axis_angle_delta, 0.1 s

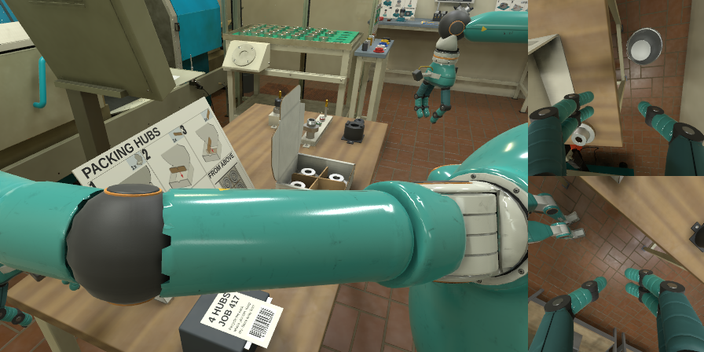R 424 -330 1061, 1 0 -100, 96 -28 1, 25, tips 0 -21 146, 12 20 147, -12 20 147. L 403 660 956, 6 -13 -99, -41 90 -15, 61, tips 0 40 145, 12 -38 146, -12 -39 147. Base. Camera -102 571 1422, 71 -47 -52, -54 -84 1

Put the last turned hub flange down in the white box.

right position: 0.1 -0.1 -0.1; rotation: 0.10 0.99 0.08 0.1; gripper: 2.5; thumb: 0.0 0.0 0.0; index: 0.0 0.0 0.0; middle: 0.0 0.0 0.0
left position: 0.0 -0.1 0.0; gripper: 6.2; thumb: 0.0 0.0 0.0; index: 0.0 0.0 0.0; middle: 0.0 0.0 0.0
base: -0.1 0.5 -0.7
